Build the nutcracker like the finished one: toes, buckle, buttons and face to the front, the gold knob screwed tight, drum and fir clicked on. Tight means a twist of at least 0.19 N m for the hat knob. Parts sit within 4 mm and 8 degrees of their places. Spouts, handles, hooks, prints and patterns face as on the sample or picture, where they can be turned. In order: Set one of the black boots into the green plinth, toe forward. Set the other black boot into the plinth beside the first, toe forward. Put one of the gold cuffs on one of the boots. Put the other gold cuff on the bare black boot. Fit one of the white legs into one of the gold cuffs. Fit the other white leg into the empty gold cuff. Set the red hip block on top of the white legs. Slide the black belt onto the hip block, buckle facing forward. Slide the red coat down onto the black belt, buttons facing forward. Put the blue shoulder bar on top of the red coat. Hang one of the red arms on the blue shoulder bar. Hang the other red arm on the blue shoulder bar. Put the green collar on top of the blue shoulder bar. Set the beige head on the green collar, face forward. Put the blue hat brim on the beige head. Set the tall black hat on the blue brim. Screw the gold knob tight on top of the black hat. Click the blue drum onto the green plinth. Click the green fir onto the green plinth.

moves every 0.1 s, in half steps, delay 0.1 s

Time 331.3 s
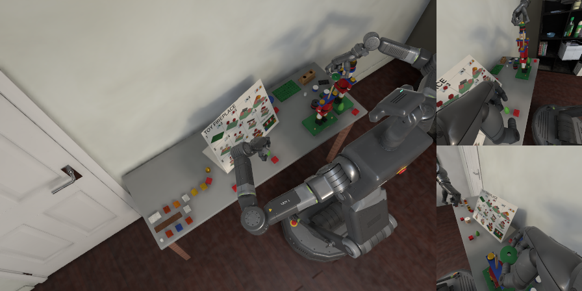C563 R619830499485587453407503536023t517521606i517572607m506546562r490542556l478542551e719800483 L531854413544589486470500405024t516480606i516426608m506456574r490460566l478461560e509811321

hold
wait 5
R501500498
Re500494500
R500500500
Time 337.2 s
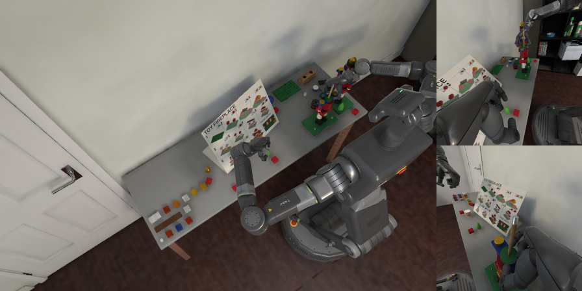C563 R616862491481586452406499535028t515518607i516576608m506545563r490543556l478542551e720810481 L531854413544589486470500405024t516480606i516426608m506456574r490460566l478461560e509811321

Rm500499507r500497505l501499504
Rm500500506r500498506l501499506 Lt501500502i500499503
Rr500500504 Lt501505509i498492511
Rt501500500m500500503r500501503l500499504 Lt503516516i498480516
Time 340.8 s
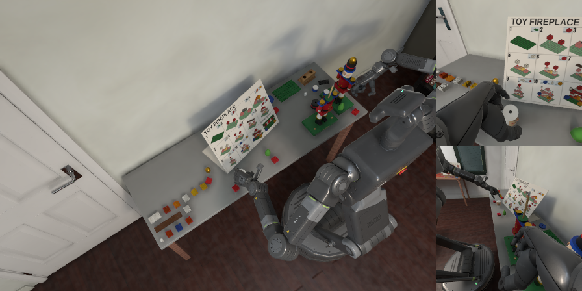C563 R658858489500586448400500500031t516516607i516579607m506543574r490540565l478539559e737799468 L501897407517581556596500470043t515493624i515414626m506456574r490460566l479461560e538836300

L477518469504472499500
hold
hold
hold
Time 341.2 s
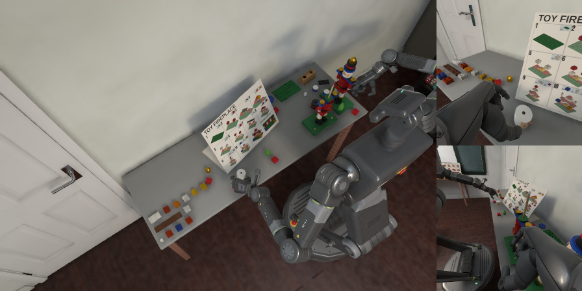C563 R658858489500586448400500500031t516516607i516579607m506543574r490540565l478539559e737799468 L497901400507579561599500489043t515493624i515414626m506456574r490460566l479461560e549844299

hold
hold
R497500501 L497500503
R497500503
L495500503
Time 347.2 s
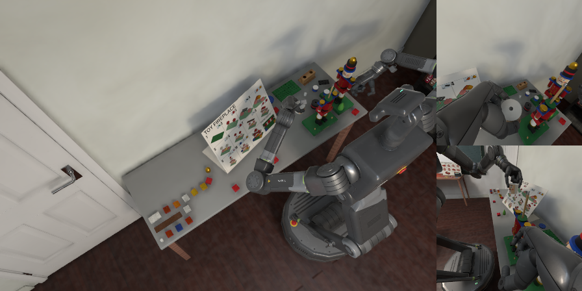C563 R657859490500585448400500500031t516516607i516579607m506543574r490540565l478539559e737799468 L575841471565572523533500406028t515483624i515425625m506455563r490458556l478458551e518840373

L585436562500524506500
L585438560499522508500e540448614
L582438557499520508500
L573446547499516508500
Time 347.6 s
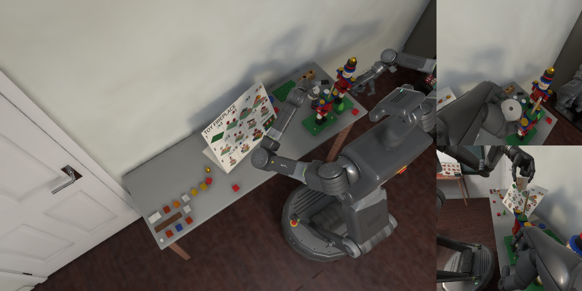C563 R657859490500585448400500500031t516516607i516579607m506543574r490540565l478539559e737799468 L592829483564576511517500402028t515483624i515425625m506455563r490458556l478458551e525832397

L560456535500514506500
L539468523501508504500
L518484508501504503500
hold
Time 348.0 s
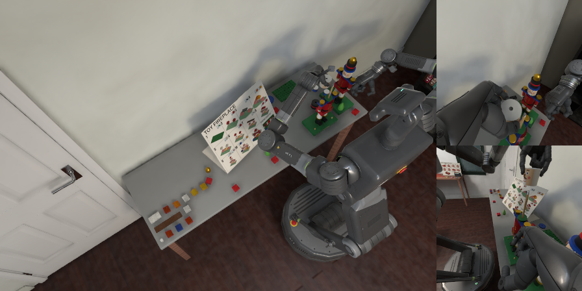C563 R657859490500585448400500500031t516516607i516579607m506543574r490540565l478539559e737799468 L605820491561579505508500400028t515483624i515425625m506455563r490458556l478458551e533823411

hold
hold
hold
hold
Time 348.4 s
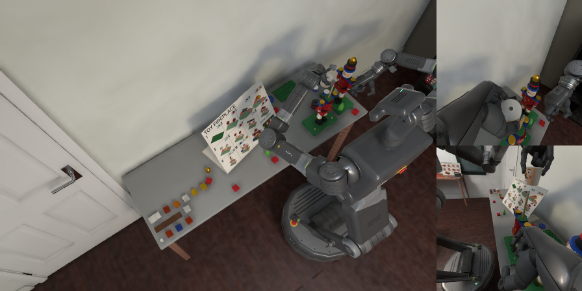C563 R657859490500585448400500500031t516516607i516579607m506543574r490540565l478539559e737799468 L605820492561579505507500400028t515483624i515425625m506455563r490458556l478458551e533823412

L499496496
Lt502482497r499499499
hold
L499496496
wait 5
L518496497497500503500
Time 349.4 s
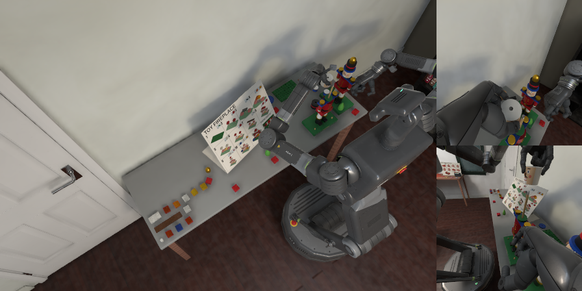C563 R657859490500585448400500500031t516516607i516579607m506543574r490540565l478539559e737799468 L605820492561579505507500400028t515483624i515425625m506455563r490457556l478458551e533823412

L538496500494498506500
L550498502492498510500
L546500502492498510500
L534502501
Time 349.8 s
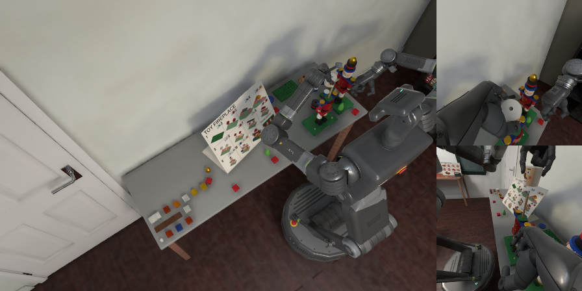C563 R657859490500585448400500500031t516516607i516579607m506543574r490540565l478539559e737799468 L611820492558581502508497400028t515483624i515425625m506455563r490457556l478458551e537820416

L522504499497498503500
L509508497
L503508497499500502500
L499510496
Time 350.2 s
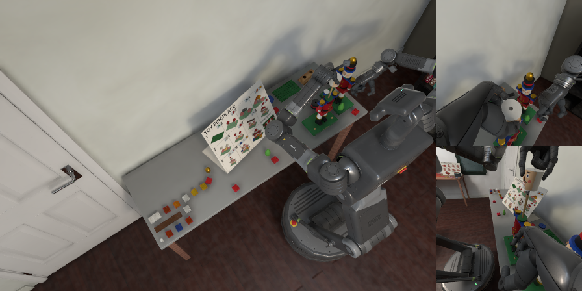C563 R657859490500585448400500500031t516516607i516579607m506543574r490540565l478539559e737799468 L616821492555583500509494401028t515483624i515425625m506455563r490457556l478458551e541819419

L499510497
L499510497
L499508497
hold
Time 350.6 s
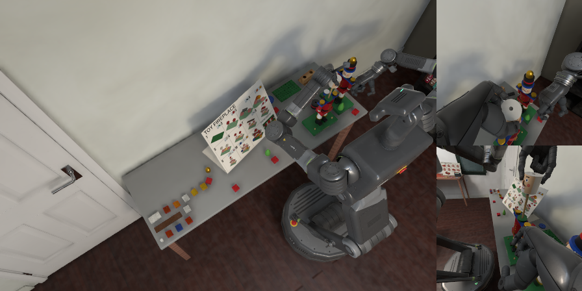C563 R657859490500585448400500500031t516516607i516579607m506543574r490540565l478539559e737799468 L616823492555584500509494401028t515483624i515425625m506455563r490457556l478458551e541820419

hold
hold
L501502498
L503508499
L503512499
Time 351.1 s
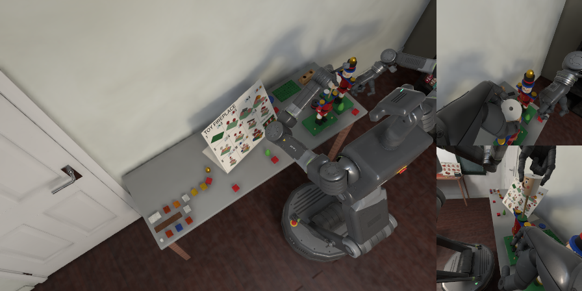C563 R657859490500585448400500500031t516516607i516579607m506543574r490540565l478539559e737799468 L616825493555584500509495401028t515483624i515425625m506455563r490457556l478458551e541820418

L501512498
hold
hold
L499498496
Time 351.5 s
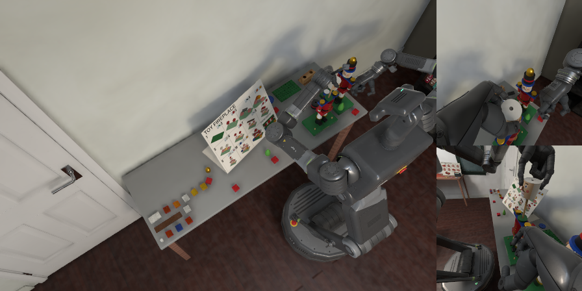C563 R657859490500585448400500500031t516516607i516579607m506543574r490540565l478539559e737799468 L617827493555584500509494401028t515483624i515425625m506455563r490457556l478458551e541822418

hold
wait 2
L495504496502500494500
L492510493506500489500
L490518492508500488500t502481496i501517497
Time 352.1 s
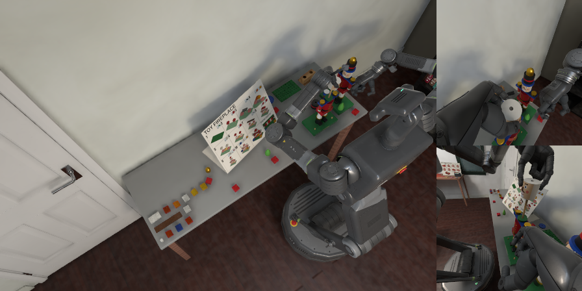C563 R657859490500585448400500500031t516516607i516579607m506543574r490540565l478539559e737799468 L616828493557582501509495401028t515483624i515425625m506455563r490457556l478458551e541823418

L494526492508500490500
L496550494
L499572496
L501586498e502540473
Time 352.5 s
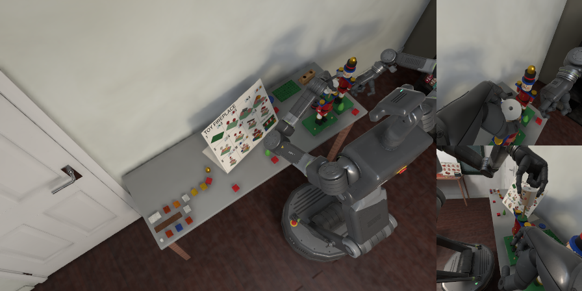C563 R657859490500585448400500500031t516516607i516579607m506543574r490540565l478539559e737799468 L615836492561579504509498400027t515482624i514424625m506455563r490457556l478458551e539830412

L499584497
L499560497
L499530497t501487498i502514498
L499506497t500496500i501505500
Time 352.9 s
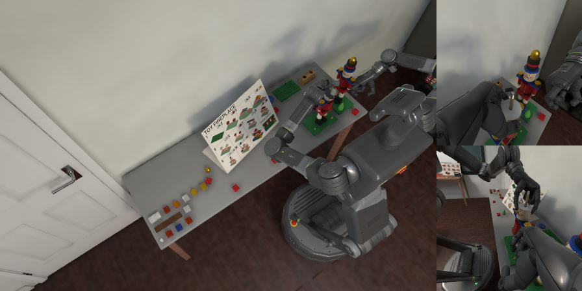C563 R657859490500585448400500500031t516516607i516579607m506543574r490540565l478539559e737799468 L615850492561579504509498400027t515482624i514424625m506455563r490457556l478458551e540837407

Lt500501500i500499500
Lt500501500i500499500
Lt500501500i499498500
Lt500502500i500498500
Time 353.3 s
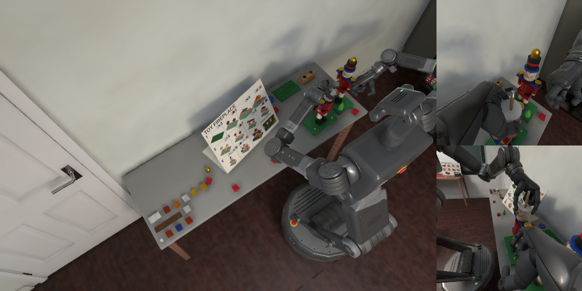C563 R657859490500585448400500500031t516516607i516579607m506543574r490540565l478539559e737799468 L615850492561579504509498400031t515484624i514422626m506455563r490457556l478458551e540838407

Lt500505500i500494500m500500502r500501501l500501501
Lt500507500i501493500m500501505r500501502
Lm500500506r500500505l501502505
Lm500500506r500501504l501501503
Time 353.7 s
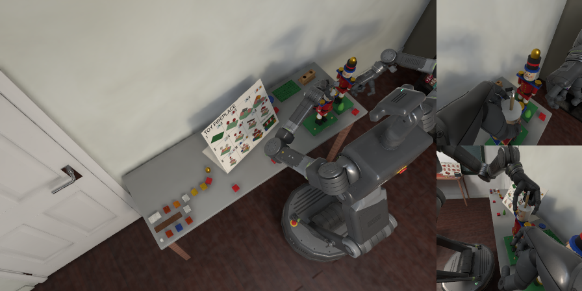C563 R657859490500585448400500500031t516516607i516579607m506543574r490540565l478539559e737799468 L615850492561579504509498400039t515489625i515416626m506456566r490458557l478459552e540838407

Lm500500506r500501507l501502506
Lm500501505
Lr500501505l501501504
Lr500500502
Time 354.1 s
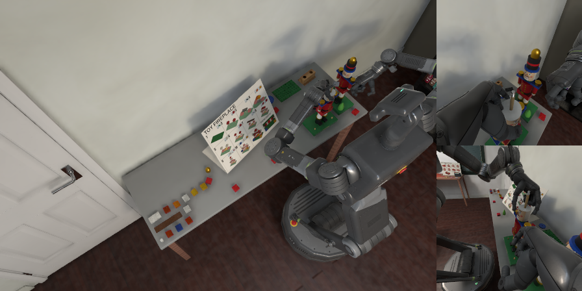C563 R657859490500585448400500500031t516516607i516579607m506543574r490540565l478539559e737799468 L615850492561579504509498400041t515492625i515415626m506456573r490459564l478461558e540838407

hold
Lr500500501
R495482503502500501500 L487486494
R486454510504500499500 L466466489500502500500
R477426520508502501500t499494507i499505508 L436452477500504500500
R471410524511502499500t499491513i499510516 L414454461500508500500
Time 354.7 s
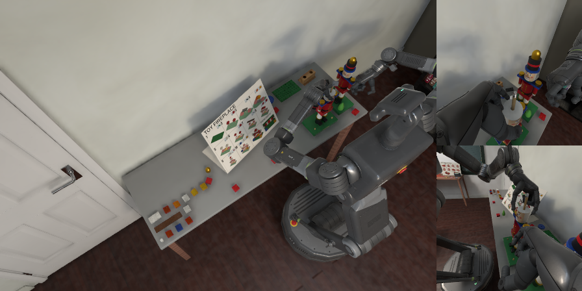C563 R657856491500586449400500500031t516516607i516579607m506543574r490540565l478539559e737799468 L613848491561579504508498400041t515492625i515415626m506457574r490460566l479461559e538837406

R470406532513502500500t501491515 L403464444500510500500
R470410541515500501500t499495509e477492526 L402476434501512498500
R472418547513500500500t500498504 L407486425501514498500
R476424553513502500500 L408490421500514500500
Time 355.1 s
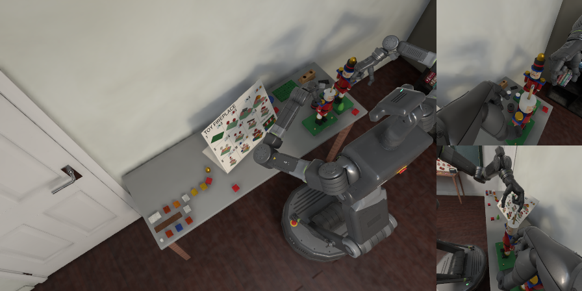C563 R651839497499590456400500501046t516506622i515589623m506543574r490540565l478539559e734798472 L596841482561579500503499400041t515492625i515415626m506457574r490460566l479461559e525833396

R480434553511502499500t499498501 L412490416500514500500
R484446547509502499500 L413490414500512500500
R489464534506502500500 L416492411500512500500
R493482515 L417490413500514500500e460474405
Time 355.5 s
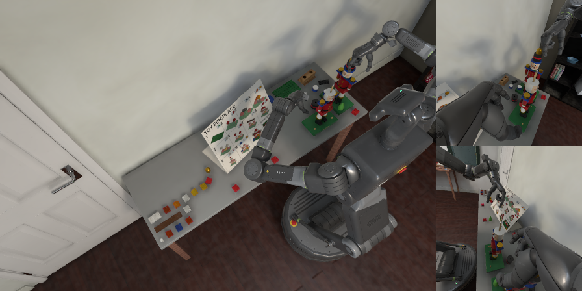C563 R647826508499593463400500502047t515504624i515589623m506543574r490540565l478539559e727797478 L578839466561579495494499400041t515492625i515415626m506457574r490460566l479461559e514831378

L416490411500514500500
L415490413500514500500
R501498496 L416492411500512500500
L415494413501514498500
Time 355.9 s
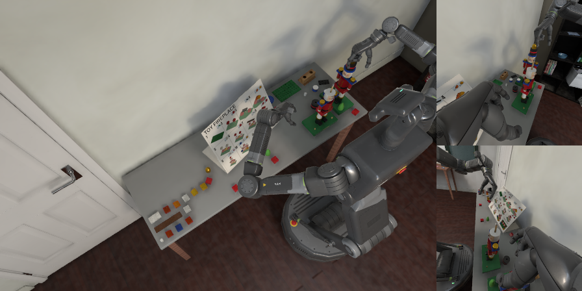C563 R646824511499593464400500503047t514504624i515589623m506543574r490540565l478539559e726797479 L562838449560579491485500401041t515492625i515415626m506457574r490460566l479461559e508826358

L415494413501514498500
L415494413500514500500
L416494415500512500500
L416494417500512500500
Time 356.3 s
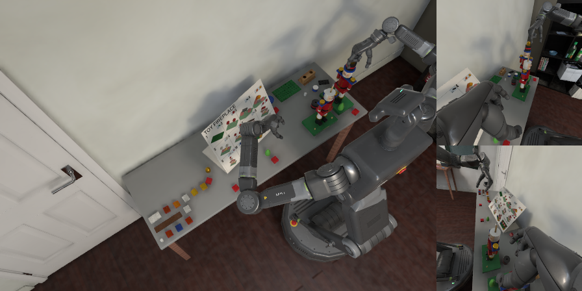C563 R646824510499593464400500503047t514504624i515589623m506543574r490540565l478539559e726797479 L546837432560579486477500403041t515492625i515415626m506457574r490460566l479461559e506820340

L424494424498512499500
L435494434497510501500
R500498500 L456496456500508500500
L478498478500504500500
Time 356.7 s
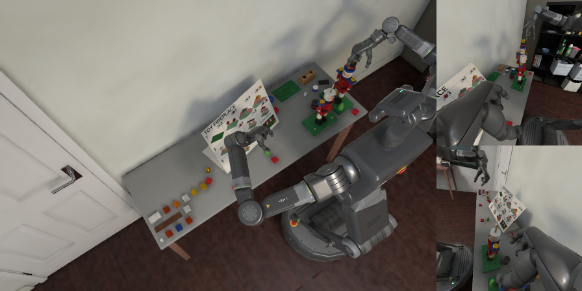C563 R646824510499593464400500503047t514504624i515589623m506543574r490540565l478539559e726797479 L531836416559579482470500405041t515492625i515415626m506457574r490460566l479461559e507812328

hold
hold
hold
hold
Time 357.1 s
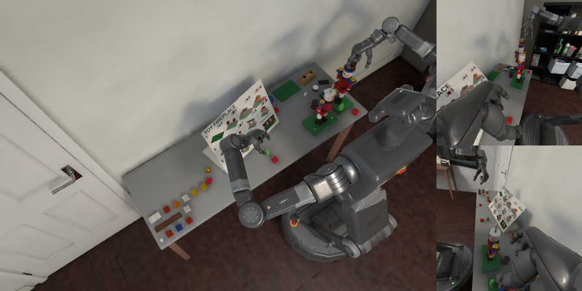C563 R646824510499593464400500503047t514504624i515589623m506543574r490540565l478539559e726797479 L528836413558579481468500405041t515492625i515415626m506457574r490460566l479461559e507811326

R501498498
R503498497 L500500500
hold
hold
hold
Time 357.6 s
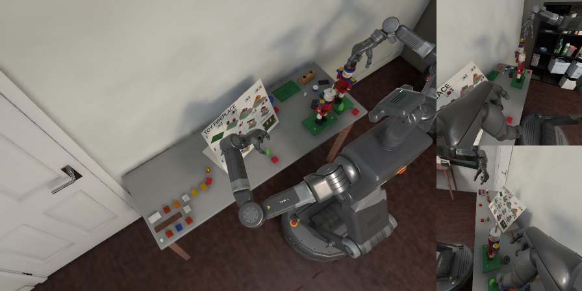C563 R646824510499593464400500503047t514504624i515589623m506543574r490540565l478539559e726797479 L528836414558579481468500405041t515492625i515415626m506457574r490460566l479461559e507811327

hold
B502504503
B506512508
B511521514
B515530519
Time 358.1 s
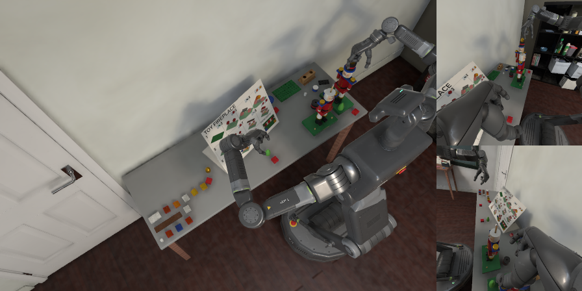C563 R644824510499593464400499502047t514504624i515589623m506543574r490540565l478539559e723797480 L527835413558579481469500405041t515492625i515415626m506457574r490460566l479461559e506811325

R486496497 B518537524
B521545529
B525551533
B527556536
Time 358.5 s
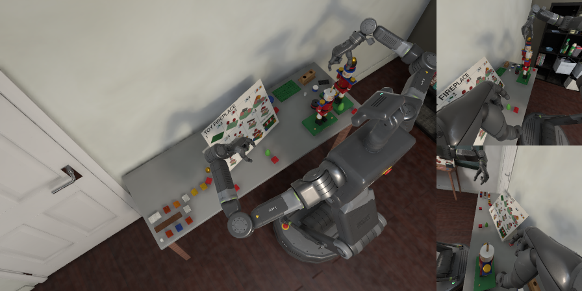C563 R619824508501593464400500495047t514504624i515589623m506543574r490540565l478539559e700797483 L508836403560579485476500403041t515492625i515415626m506457574r490460566l479461559e494811315

B529560539
B530564541
B531566543
B531566543
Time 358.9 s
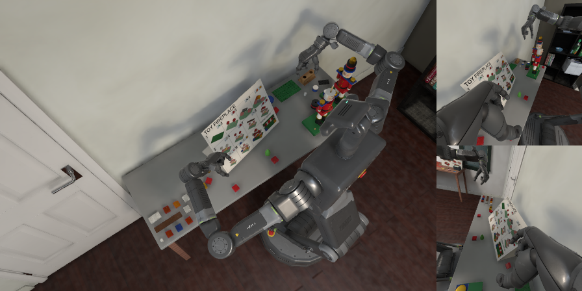C563 R578824503505593464401499484047t514504624i515589623m506543574r490540565l478539559e662797487 L479836386561579491486500401041t515492625i515415626m506457574r490460566l479461559e475811297

B530566543
B530565542
B529561540
B527556536
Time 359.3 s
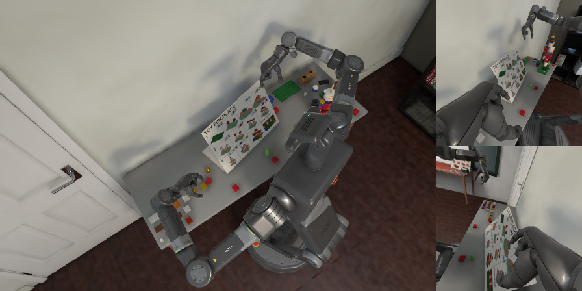C563 R533824491510593465404500472047t514504624i515589623m506543574r490540565l478539559e619797485 L450836363562579499499500400041t515492625i515415626m506457574r490460566l479461559e457811274

B524550533
R508498503500500500500 B521544529
B518537525
B515529519
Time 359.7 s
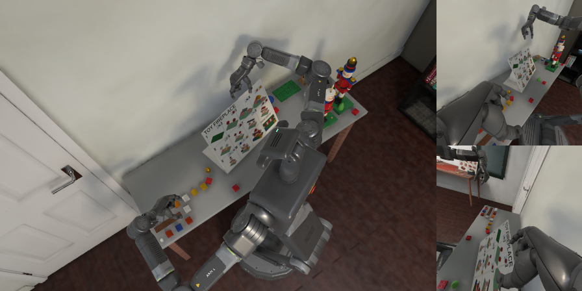C563 R499824477513593467407500463047t514504624i515589623m506543574r490540565l478539559e586797480 L429836342562579505508500400041t515492625i515415626m506457574r490460566l479461559e445811254

R504500501 B510521513
B506512508
hold
hold
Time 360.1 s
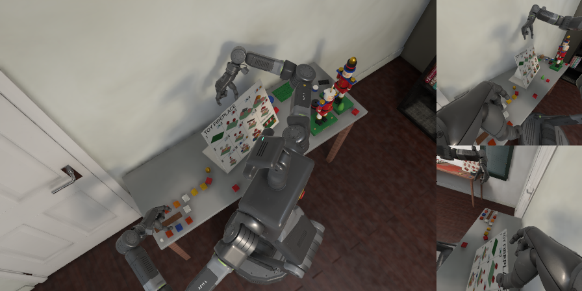C563 R485824470515593467409501459047t514504624i515589623m506543574r490540565l478539559e571797477 L420836332561579508513500401041t515492625i515415626m506457574r490460566l479461559e440811245

hold
hold
hold
hold
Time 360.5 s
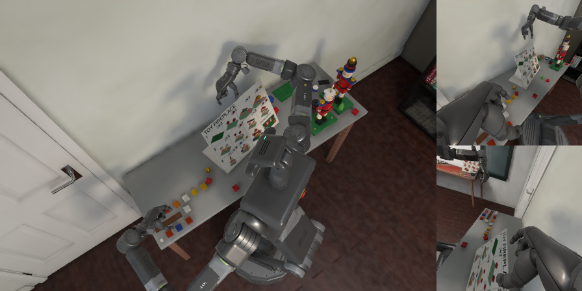C563 R486824471515593467409500459047t514504624i515589623m506543574r490540565l478539559e571797477 L421835332561579508513500401041t515492625i515415626m506457574r490460566l479461559e440811245

hold
hold
hold
hold
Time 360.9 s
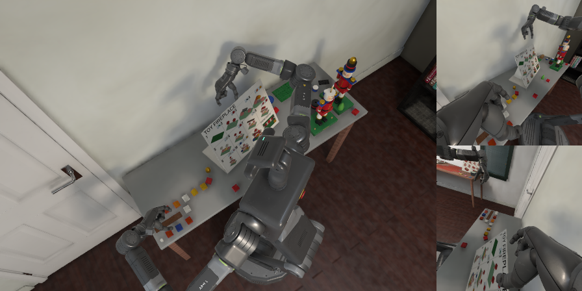C563 R485824470515593467409500459047t514504624i515589623m506543574r490540565l478539559e571797477 L421836332561579508513500401041t515492625i515415626m506457574r490460566l479461559e440811245

Re498510499
Re494518500
Re492526499
Re490532499
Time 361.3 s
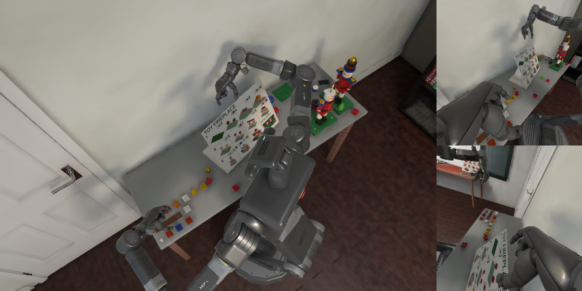C563 R486824470515593467409500459047t514504624i515589623m506543574r490540565l478539559e570799477 L421836332561579508513500401041t515492625i515415626m506457574r490460566l479461559e440811245

Re484536499
Re484540497
Re482540496
Re480540496
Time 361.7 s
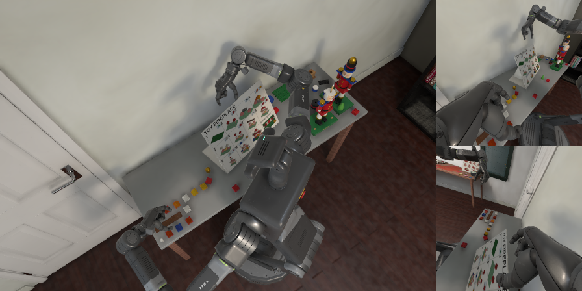C563 R485824470515593467409500459047t514504624i515589623m506543574r490540565l478539559e568805476 L421836332561579508513500401041t515492625i515415626m506457574r490460566l479461559e440811245

Re477542494
Re471546492
Re468548489
R516498516500504500500e489534490
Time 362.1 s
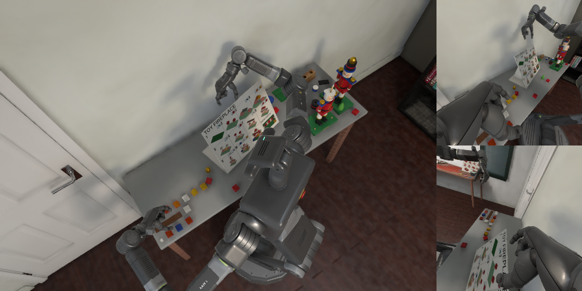C563 R485824470515593467409500459047t514504624i515589623m506543574r490540565l478539559e564814475 L421836332561579508513500401041t515492625i515415626m506457574r490460566l479461559e440811245

R542498544502514501500
R567498571502524501500
R582496584502528501500
R587498586502528501500
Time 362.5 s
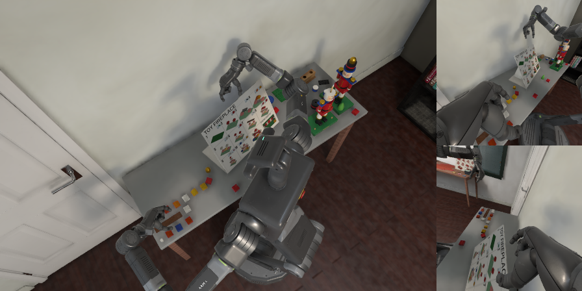C563 R492824478511594466406500467047t514504624i515589623m506543574r490540565l478539559e568816474 L420836332561579508513500401041t515492625i515415626m506457574r490460566l479461559e440811245

R587498586503530499500
R587498586503530499500
R585496585504530499500
R588496584504530499500
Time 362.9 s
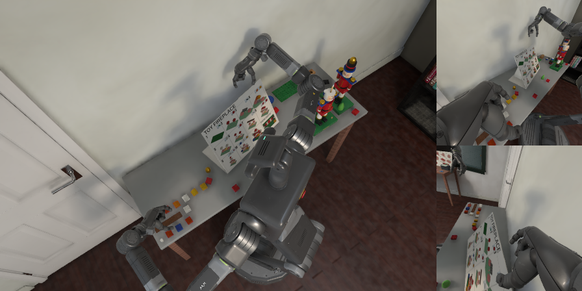C563 R509824495504594466401500487047t514504624i515589623m506543574r490540565l478539559e583809472 L421836332561579508513500401041t515492625i515415626m506457574r490460566l479461559e440811245

R589496582506530500500
R591498581506532500500
R594500578507532498500
R594506565509532497500
